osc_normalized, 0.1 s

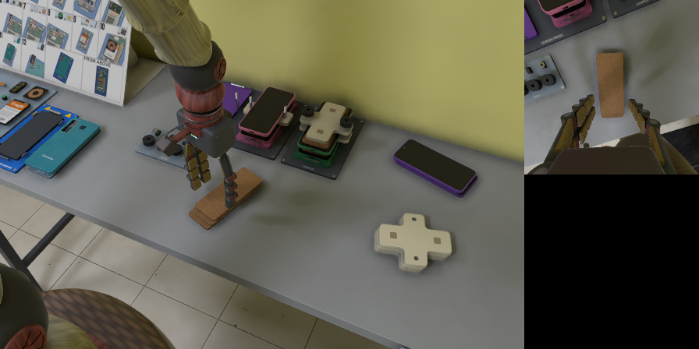R 468 85 58, 0 0 -100, -16 -99 0, 69. Base. Camera 23 -338 744, 56 39 -73, 56 -83 -2

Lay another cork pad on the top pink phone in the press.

[0.002, -0.002, -0.023, 0.000, 0.000, 0.000, -0.05, 0.000, 0.000, 0.000]
